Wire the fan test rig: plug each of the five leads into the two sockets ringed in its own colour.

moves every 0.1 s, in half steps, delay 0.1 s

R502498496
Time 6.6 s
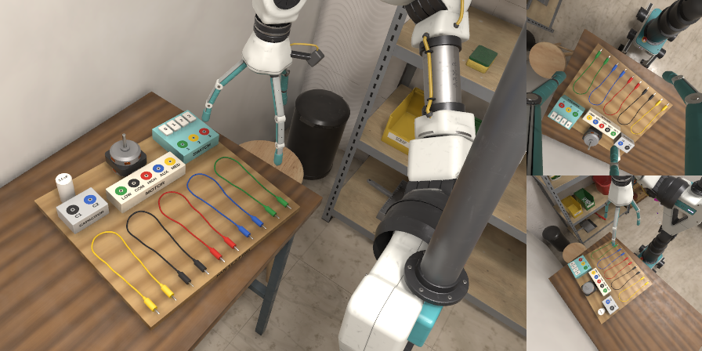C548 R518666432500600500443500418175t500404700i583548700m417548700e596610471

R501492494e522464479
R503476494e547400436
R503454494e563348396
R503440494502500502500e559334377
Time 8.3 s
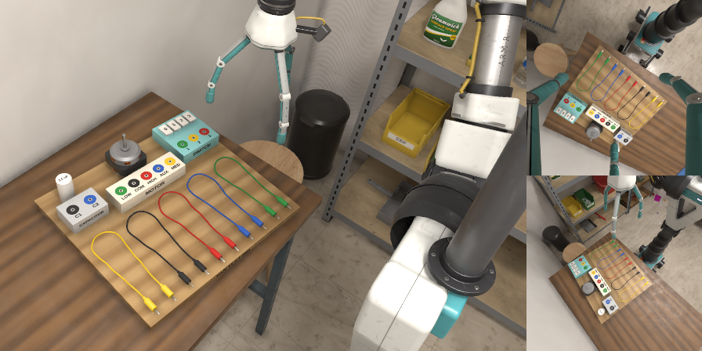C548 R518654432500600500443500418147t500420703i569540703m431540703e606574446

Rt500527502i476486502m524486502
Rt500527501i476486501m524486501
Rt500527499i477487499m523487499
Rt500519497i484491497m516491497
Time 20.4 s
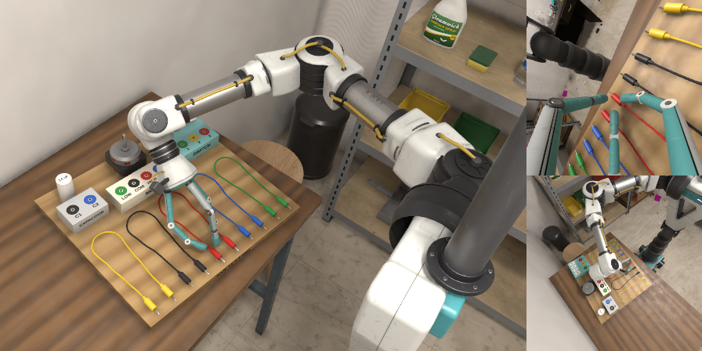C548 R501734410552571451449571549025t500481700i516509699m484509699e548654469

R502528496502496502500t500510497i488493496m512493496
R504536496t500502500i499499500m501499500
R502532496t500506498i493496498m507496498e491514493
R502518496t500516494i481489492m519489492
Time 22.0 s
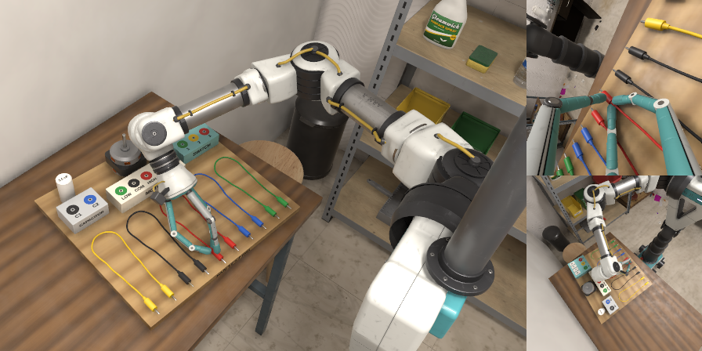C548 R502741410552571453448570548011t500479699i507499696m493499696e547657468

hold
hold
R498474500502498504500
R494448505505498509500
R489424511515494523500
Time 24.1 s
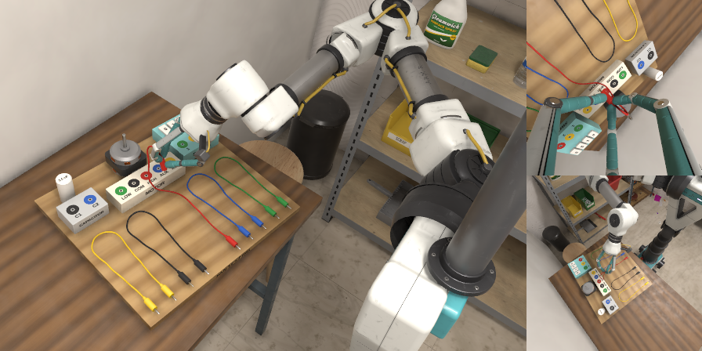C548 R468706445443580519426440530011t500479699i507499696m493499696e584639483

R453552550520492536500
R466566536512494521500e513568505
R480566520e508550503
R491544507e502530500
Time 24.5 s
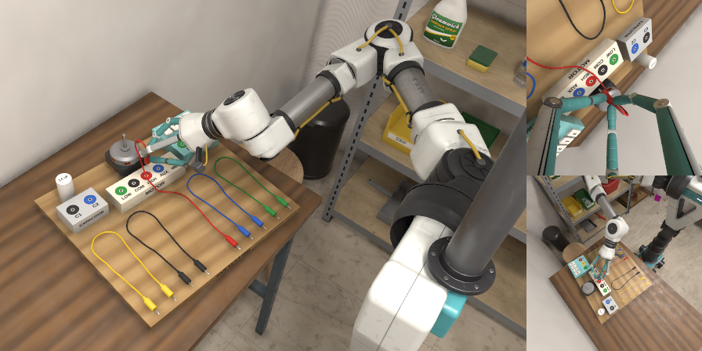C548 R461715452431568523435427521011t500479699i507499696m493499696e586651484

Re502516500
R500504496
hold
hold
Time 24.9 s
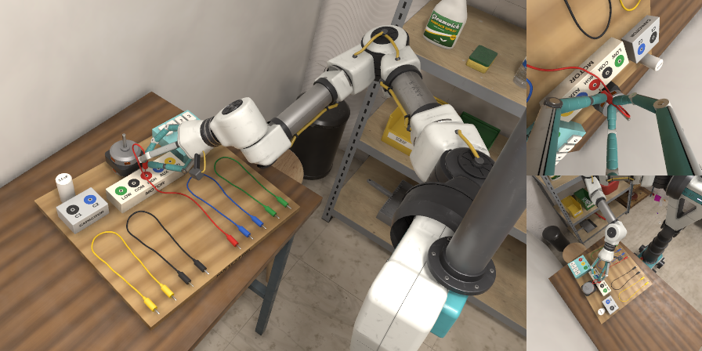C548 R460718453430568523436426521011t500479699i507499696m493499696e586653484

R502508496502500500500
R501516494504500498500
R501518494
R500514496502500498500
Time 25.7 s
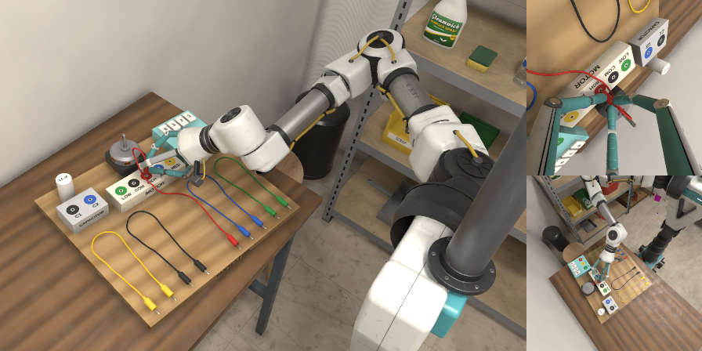C548 R461723452431568524435427520010t500479699i507500696m493500696e585656484

R506526497
R506530497e502510500
R506528497
R508530495
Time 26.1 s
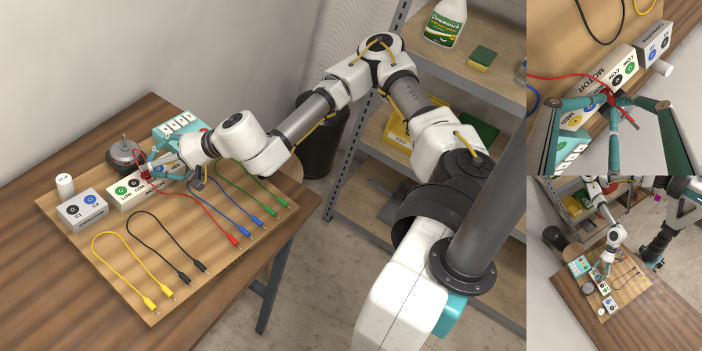C548 R461725452430567524435426519013t500479699i506505697m492505697e585657484

R506530497i483491493m518492493
R506528499m518489493
R502520500i483490493m518490493
R500512500
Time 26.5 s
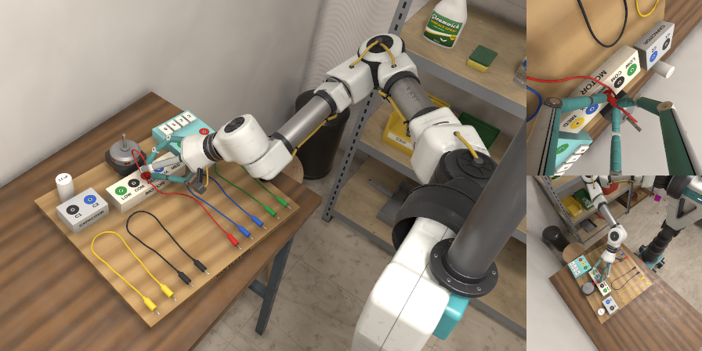C548 R462726451430567524436426519015t500479699i507508697m493508697e586658484

R496502500
R496496500
hold
hold
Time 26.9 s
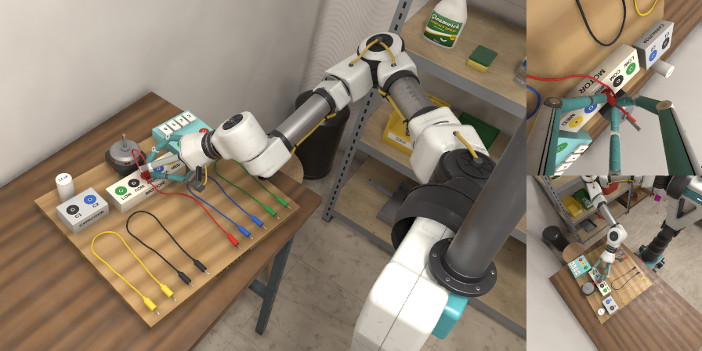C548 R461725452431568524435427520012t500479699i507504697m493504697e585657484

hold
R504510498
R504516500
R506522499
R508528499
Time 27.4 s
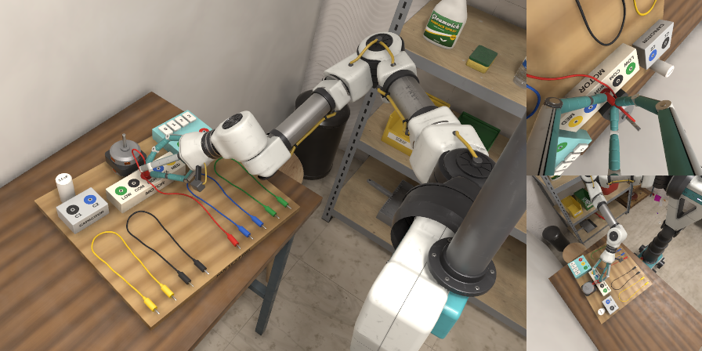C548 R461726452430568524435426519012t500479699i507505697m493505697e586658484

R508532497
R510532497
R506530497
R502526496
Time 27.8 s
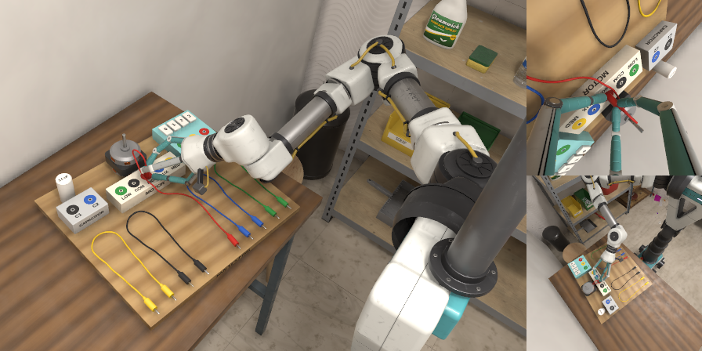C548 R462727451430567524436426519017t500479699i507509697m493509697e586659484

R500526498
R500528500
R502528502
R504528504
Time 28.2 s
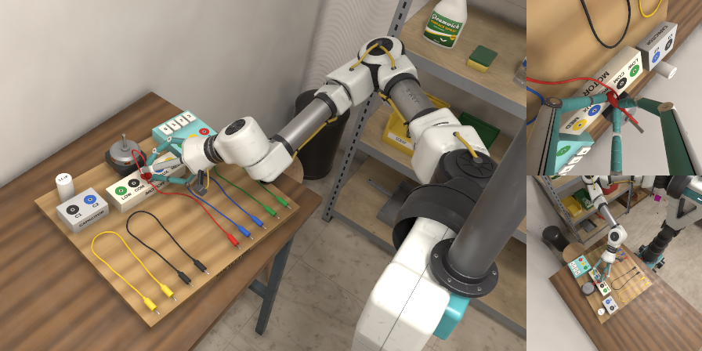C548 R462728451429567524436425519017t500479699i506510697m492510697e586660484

R504526502
R502524500
R500516500
R496504500e496486500
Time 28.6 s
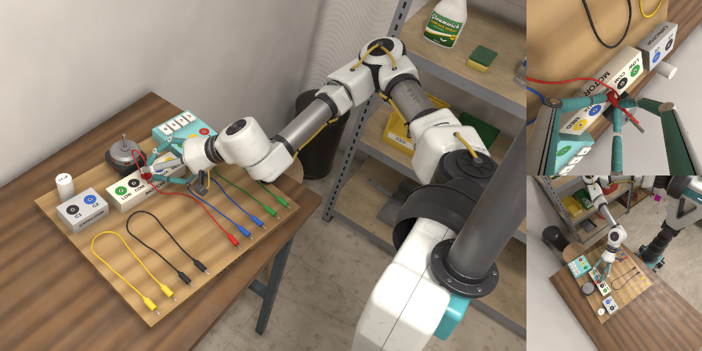C548 R463728452429567524436425519018t500479699i507511697m493510697e586660484

R494494501
R494488501
R498490500
R500494498
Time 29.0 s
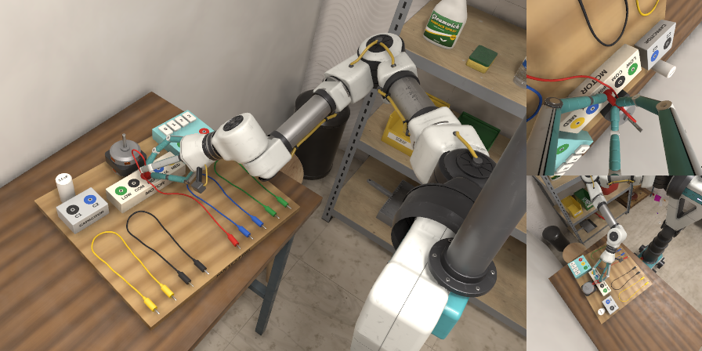C548 R461726452431568524435427520011t500479699i507504697m494503697e585657484

hold
Ri483494494m516495494
Ri484493494m515494494
Rt500502500i510508502m489508503
R504496498i512510503m487510504
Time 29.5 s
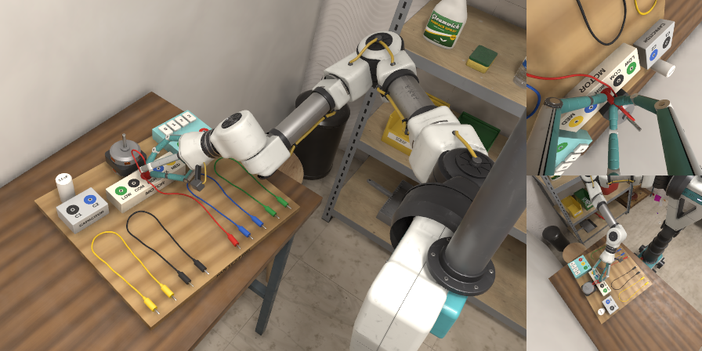C548 R461726452431568524435427520011t500479699i508502697m494501697e585657484

R504492498i512510503m486511504
R506486495i503502501m496503501
R507478493m502499499
R513460487497502494500i497498500
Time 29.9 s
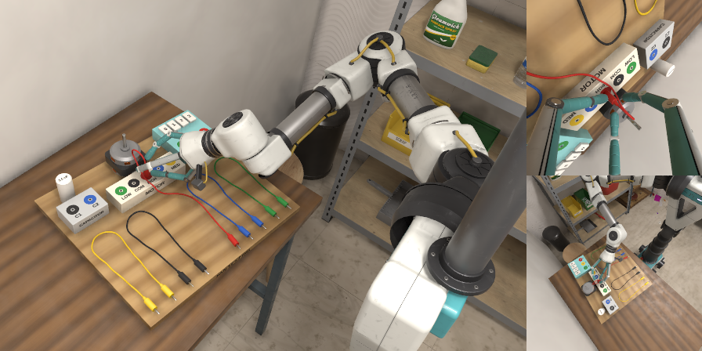C548 R462725452431568524435427520029t500481699i519511700m481512700e586656484

R517442476492504487500m502498499
R520432460483508472500i499499500m501499500e477418495
R522438443475510459500
R522448431472512451500
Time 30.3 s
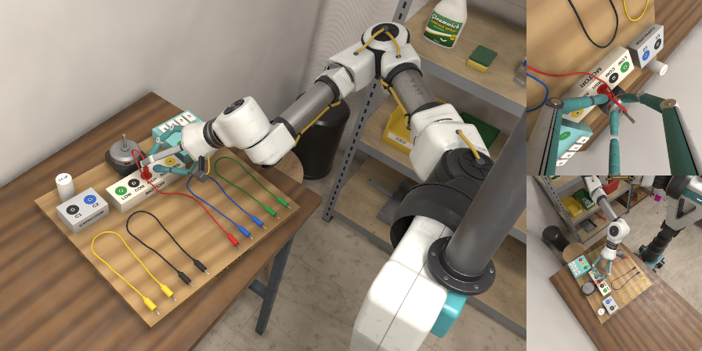C548 R466716448439577521428436527025t500481699i516510700m484510699e582644483

R526460423470512447500
R527472416470514445500
R525482415468514445500
R525492415468514445500e421462459
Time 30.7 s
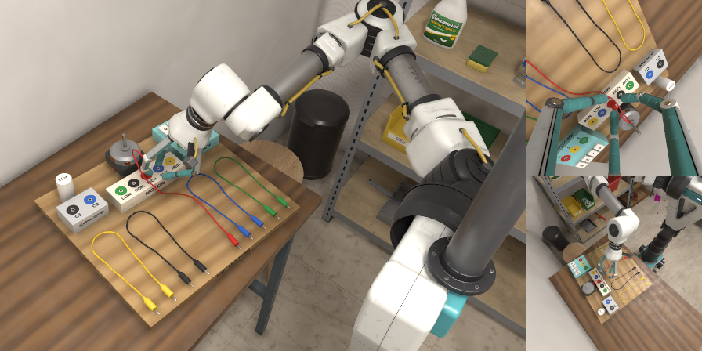C548 R471711434467594509416466542025t500481699i516509700m484510700e569632477

R523500417468514445500
R523506417468514445500
R523516417468514445500
R519524419468512445500
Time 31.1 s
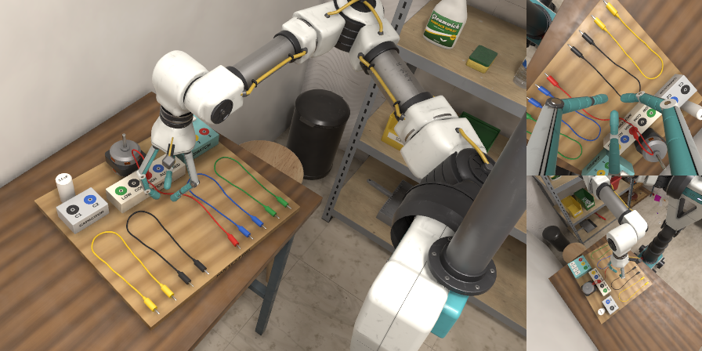C548 R477712419499600491415504552025t500481699i516509700m484510700e555630470

R519532421468512447500
R518540426468512447500
R516552432468514447500
R513564440468514447500
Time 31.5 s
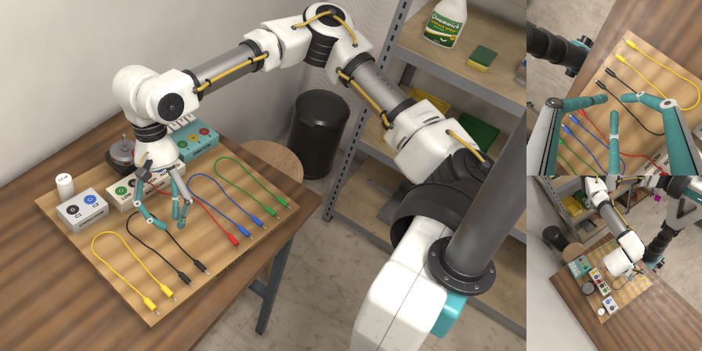C548 R482717404529591471426541554025t500481699i516509700m484510700e542639463

R512572448470514449500e441592454
R510578461478510462500e455582461
R507576473485506476500e473568471
R504552485
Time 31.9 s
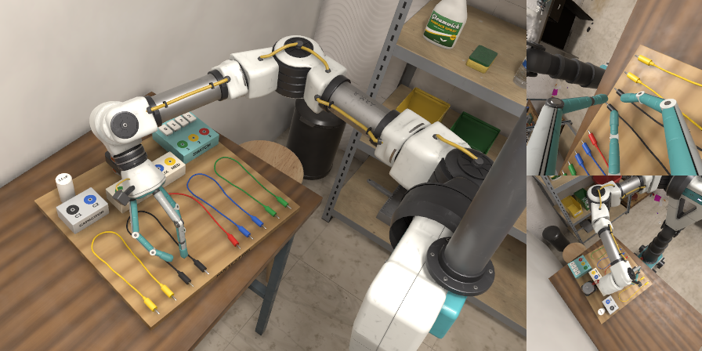C548 R486729395550573454446568549025t500481699i516509700m484510700e534654456

R503526494
hold
hold
hold
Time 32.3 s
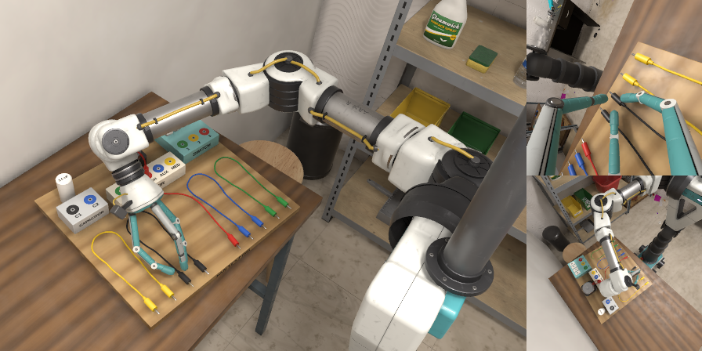C548 R486734394552571452448571548025t500481699i516509700m484510700e533656455

hold
hold
R500498498
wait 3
R502514496t500504501i496498500m503498500
R503528494500498500500t500508498i488493496m512493496
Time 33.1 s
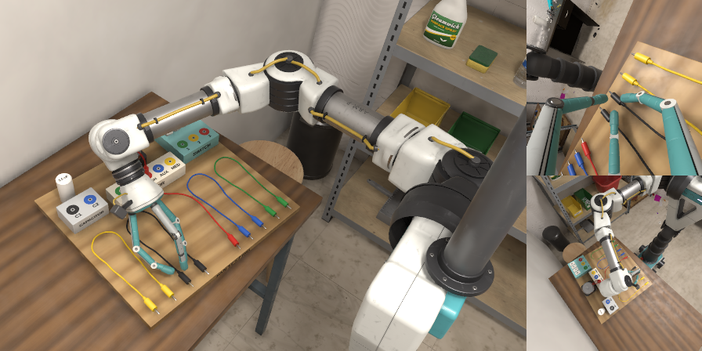C548 R486735394551571452448570548023t500482699i515509700m485509700e533657455

R503536494t500501500i498499500m502499500
R504530496t500499501
R502520498m496502502
hold
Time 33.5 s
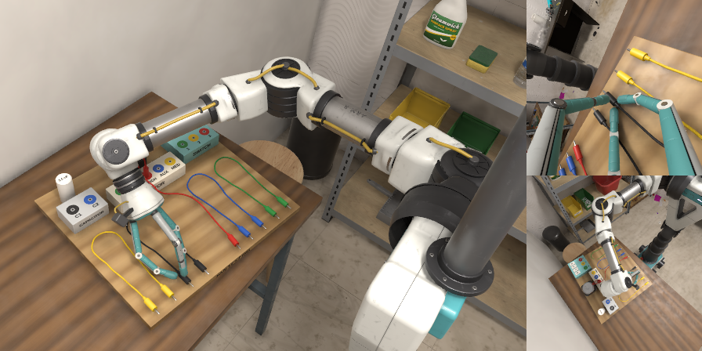C548 R486740393552571452448571548014t500485700i512504699m489504698e532660454

Rm498503501
R504504496i502505501
Rm498506502
Ri502507502
Ri502507502m497507503
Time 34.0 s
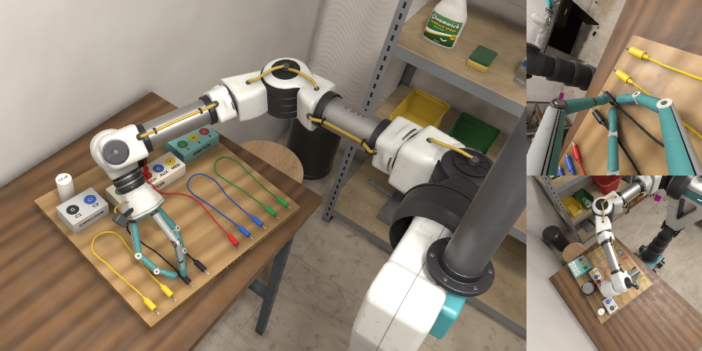C548 R486740393552571452448571548014t500485700i512504698m489504698e532660454

Rt500493500i486495496m514495496
Ri479492491m521491491
Ri483493492m517493492
Ri485498494m515498494
Ri485501495m515501495
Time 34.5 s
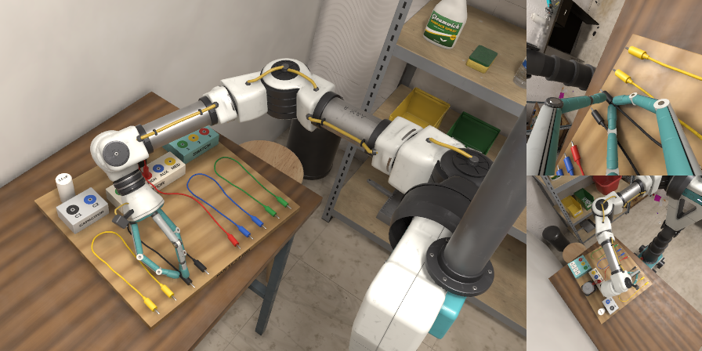C548 R486741393552571452448571548012t500478700i507499696m493499696e532660454

Ri485500495
Rm515499495
hold
hold
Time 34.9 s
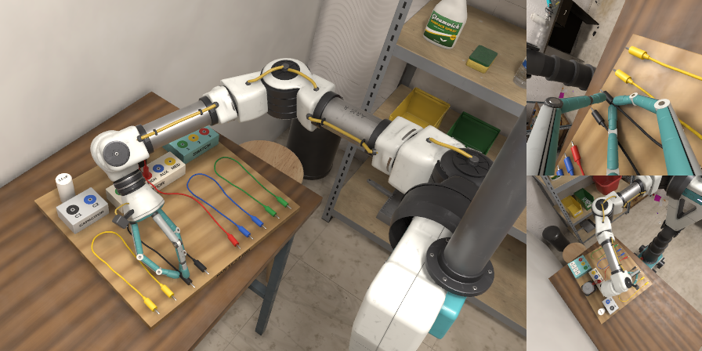C548 R486741393552571452448571548012t500478700i507501696m493501697e532660454

hold
R498474500502500502500
R497448506507500507500
R492424515516498520500e521428526
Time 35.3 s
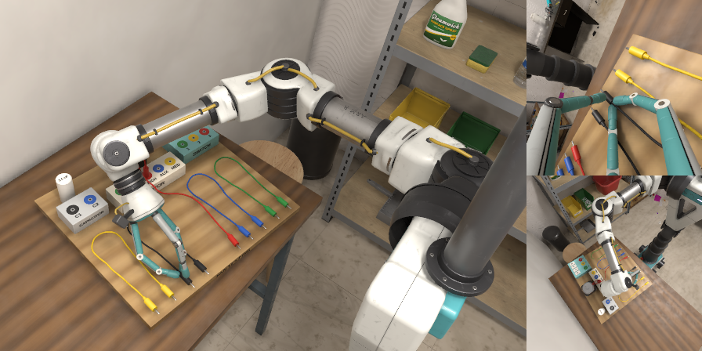C548 R486739394552571453447570548012t500478700i507501696m493501697e533658455

R488418521526496535500e536404536
R485418528533496545500
R482422534538496548500
R478428541538496548500
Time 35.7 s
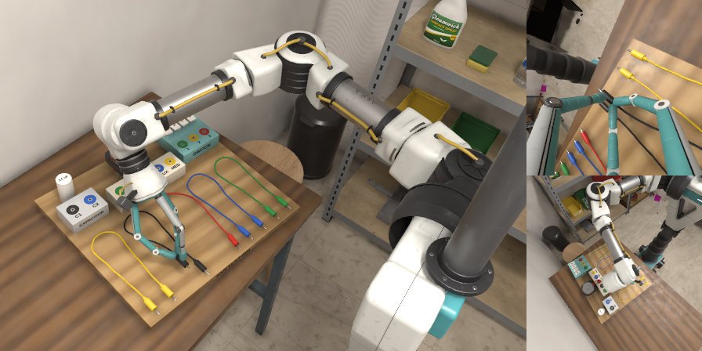C548 R483726399536587466434549557010t500478700i506501696m495500696e540641461

R475434547538496548500
R473442549538496548500
R474446553538494548500e553436520
R472452553538494548500
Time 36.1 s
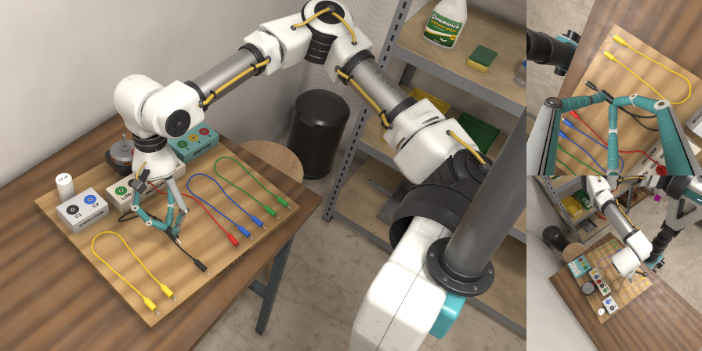C548 R476716409508599489423513562009t500478700i506501696m495500696e549628465

R470458556536494548500
R468466558536496548500
R467470560538496548500
R467478562538496548500
